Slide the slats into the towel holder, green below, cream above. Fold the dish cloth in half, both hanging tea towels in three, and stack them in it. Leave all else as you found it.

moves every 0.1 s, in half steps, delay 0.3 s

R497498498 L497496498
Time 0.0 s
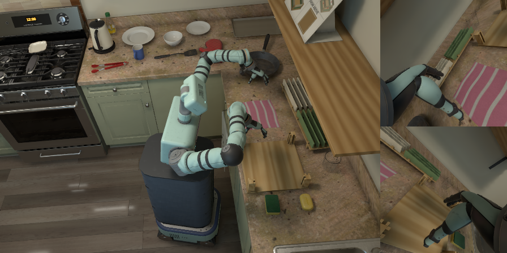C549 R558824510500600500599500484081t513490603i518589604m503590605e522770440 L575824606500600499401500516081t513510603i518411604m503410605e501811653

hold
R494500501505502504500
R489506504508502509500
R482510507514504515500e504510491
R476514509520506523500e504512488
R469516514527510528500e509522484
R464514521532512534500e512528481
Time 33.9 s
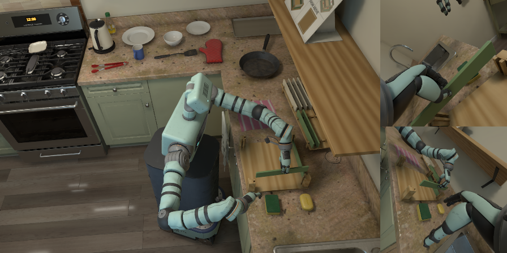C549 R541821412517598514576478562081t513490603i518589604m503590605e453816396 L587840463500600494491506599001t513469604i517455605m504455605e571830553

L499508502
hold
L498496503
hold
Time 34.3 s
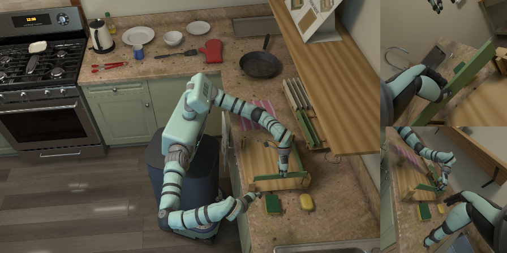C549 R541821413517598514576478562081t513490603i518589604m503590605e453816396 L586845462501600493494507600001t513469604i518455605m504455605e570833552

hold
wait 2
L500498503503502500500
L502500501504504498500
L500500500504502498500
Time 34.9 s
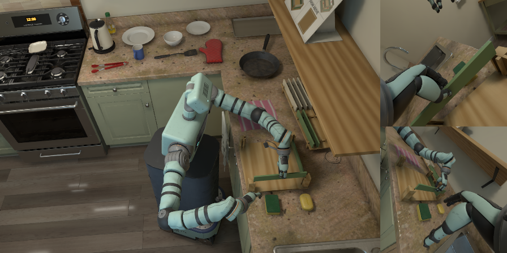C549 R541821412517598514576478562081t513490603i518589604m503590605e453816396 L586846461501600493494507600001t513469604i518455605m504455605e570834552

hold
hold
hold
L499496504498500499500
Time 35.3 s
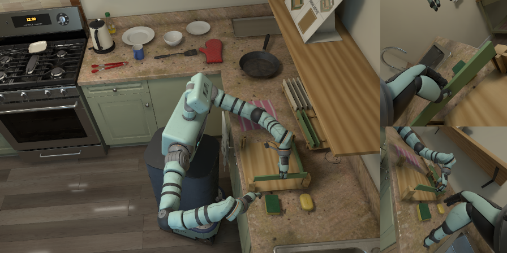C549 R541821412517598514576478562081t513490603i518589604m503590605e453816396 L586846461501600496496504600001t513469604i518455605m504455605e569833551

L499498504
L498502503498500499500
L498504503
L498506503
L498508503
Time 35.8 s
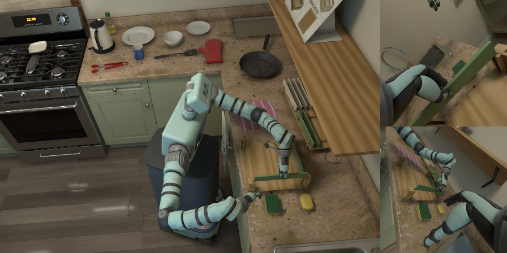C549 R541821412517598514576478562081t513490603i518589604m503590605e453816396 L586846461502600496496505600001t513469604i518455605m504455605e569833551

L498508503t505464478m501516489
L498508503
L498508503e495514494
L500508503
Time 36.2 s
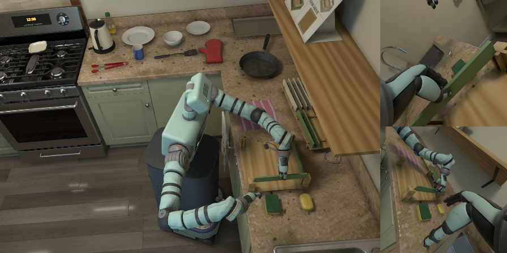C549 R541821412517598514576478562081t513490603i518589604m503590605e453816396 L586849461502600495496505600001t513469604i518455605m504455605e569835552

L500508503
L500508503
L502510504
L502510504
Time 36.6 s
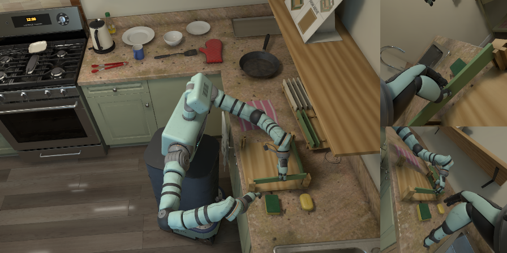C549 R541821412517598514576478562081t513490603i518589604m503590605e453817396 L586851461502600495496505600001t513469604i518455605m503455604e569837551

L499510504
L500510503
L500508503
L499508504
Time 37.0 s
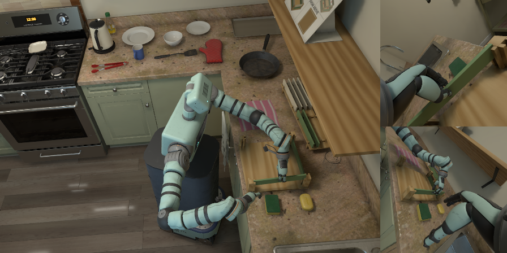C549 R541821412517598514576478562081t513490603i518589604m503590605e453817396 L586853461502600495496505600001t513469604i518455605m503455604e568839552

L499510504
L500510503
L500508503
L499506504
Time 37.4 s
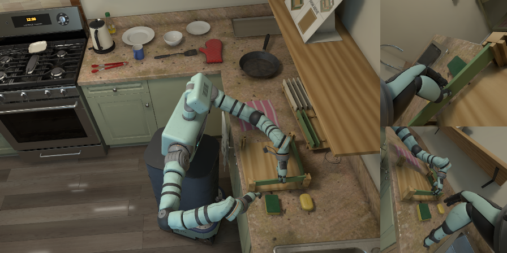C549 R541821412517598514576478562081t513490603i518589604m503590605e453817396 L586856461502600495496505600001t513469604i518455605m503455604e568840552

L499508504
L500510503
L499508504
L499508504
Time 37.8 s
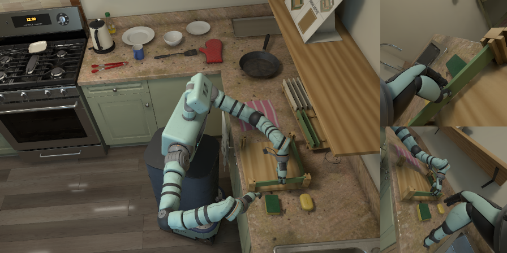C549 R541821412517598514576478562081t513490603i518589604m503590605e453817396 L586858461502600495496505600001t513469604i518455605m503455604e568842552

L500510503
L499510504
L499510504
L500510503
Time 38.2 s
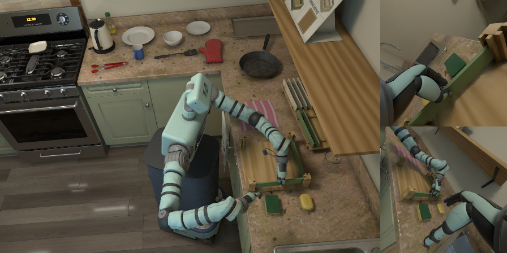C549 R541821412517598514576478562081t513490603i518589604m503590605e453817396 L586861461502600495496505600001t513469604i518455605m502455604e567843553

L499510504
L499510504
L500508503
L498506503
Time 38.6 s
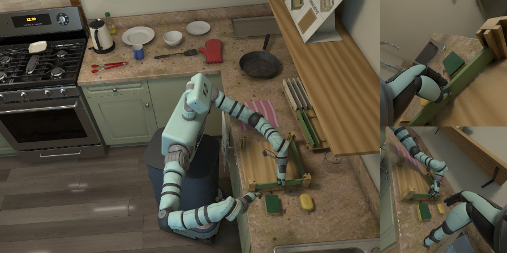C549 R541821412517598514576478562081t513490603i518589604m503590605e453817396 L586864461502600495496505600001t513469604i518455605m503455604e567845553

L498506503
hold
hold
L499498504t504469482i498522487m502515491
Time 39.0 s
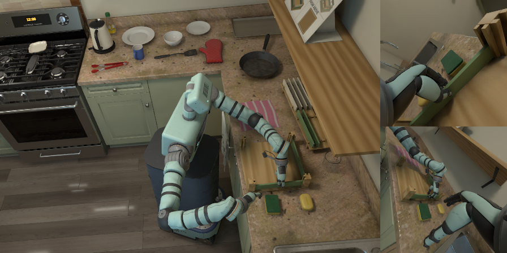C549 R541821412517598514576478562081t513490603i518589604m503590605e453817396 L586866461502600495496505600001t513469604i518455605m502455604e567846553

Lt501486495i499510496m501506497
Lt500501500i500499500m499500500
Lt500501500m499499500
Lt500501500i500499500m500499500
Lt500502499i500499499m500498499
Lt500504499i500496499m500496499
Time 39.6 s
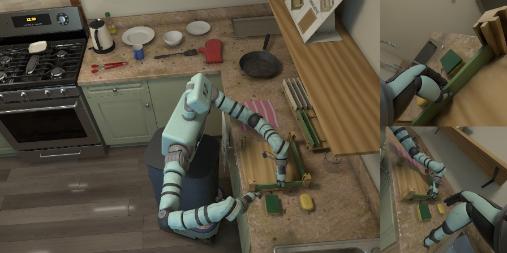C549 R541821412517598514576478562081t513490603i518589604m503590605e453816396 L586867461502600495496505600004t513470604i518454605m503454605e566846553

Lt500504501i500494500m500494500
Lt500502501m501496500
Li500498501m501498501
hold
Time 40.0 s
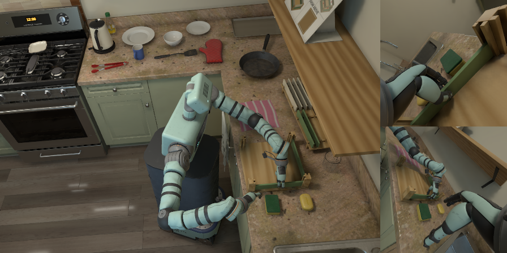C549 R541821412517598514576478562081t513490603i518589604m503590605e453817396 L586867461502600495496505600008t513472603i518452605m502452605e566847554

hold
hold
L499486502
L499474502
L498462503
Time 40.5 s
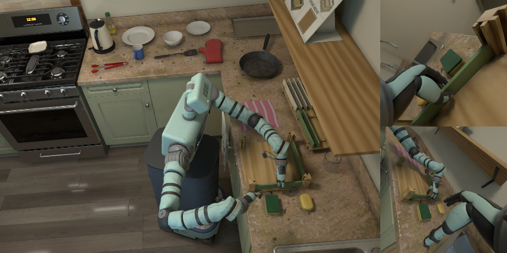C549 R541821412517598514576478562081t513490603i518589604m503590605e453817396 L586867461502600495496505600015t513475604i518447606m503447605e566847554

L498452503
L498438503
L500430507500498500500
L512432524500490500500
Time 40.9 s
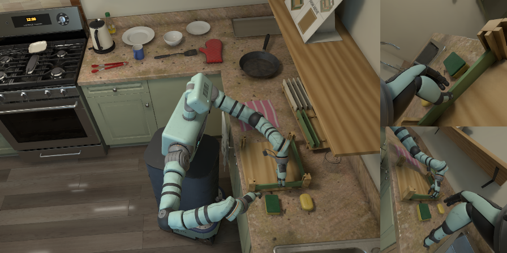C549 R541821412517598514576478562081t513490603i518589604m503590605e453817396 L586861461502600495496505600015t513475604i518447606m503447605e567844553

L526440542500478500500
L537462558500470500500
L542486567502466501500
L543496570502464501500
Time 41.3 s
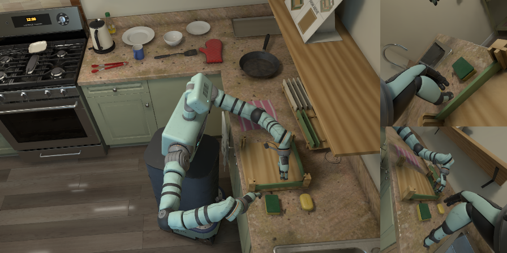C549 R541821412517598514575478562081t513490603i518589604m503590605e453817396 L588847464503600495490505599015t513475604i518447606m503447605e570836553

L543498570502464501500
L544498571502464501500
L544498571502462501500
L543496570500462500500e505502544
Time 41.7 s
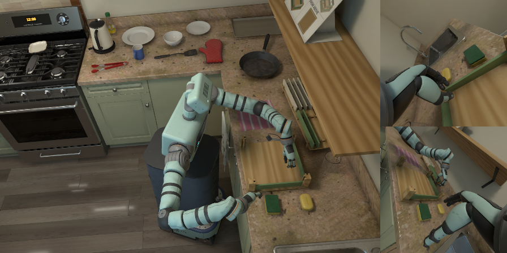C549 R541821413517598514576478562081t513490603i518589604m503590605e453817396 L598844479503600497464504593015t513475604i518447606m503447605e574834565

L543496570500464500500e503502540
L543496570502464501500e503498540
L544498571502464501500
L544498571502464501500
